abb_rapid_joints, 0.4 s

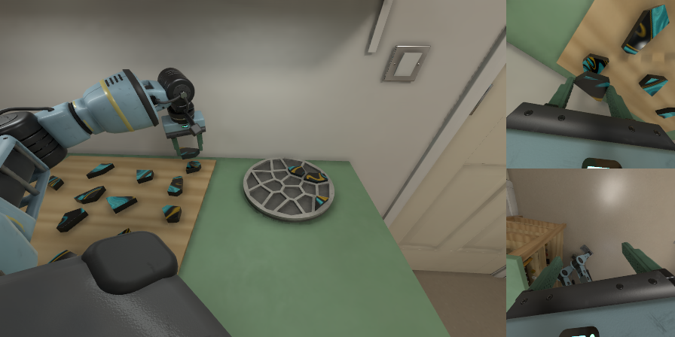R joints 72 115 -31 129 -68 87 -126, 307 -459 142, 0 0 -100, -50 -87 0, 110. L joints 115 79 -75 95 -102 97 -103, 485 563 83, 9 19 -98, -90 44 0, 59. Torso joints 330. Base. Head 40 38. Camera 205 56 423, 60 51 -61, 64 -77 0
T_ROB_R: MoveAbsJ [71.9,115.1,-30.7,129.4,-67.6,86.8,-126.1], vmax, fine, tool0;
T_ROB_R: g_MoveTo 110.0;
T_ROB_L: MoveAbsJ [115.5,79.5,-74.5,94.7,-102.3,96.7,-102.5], vmax, fine, tool0;
T_ROB_L: g_MoveTo 59.5;
Set_torso [330.0];
Set_base [0.0,0.0,0.0];
Set_head [40.1,37.9];

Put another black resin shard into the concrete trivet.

T_ROB_R: MoveAbsJ [72.0,115.1,-30.8,129.4,-67.7,86.7,-126.2], vmax, fine, tool0;
T_ROB_L: MoveAbsJ [118.2,63.1,-76.7,88.6,-104.1,99.0,-96.0], vmax, fine, tool0;
T_ROB_L: g_MoveTo 51.4;
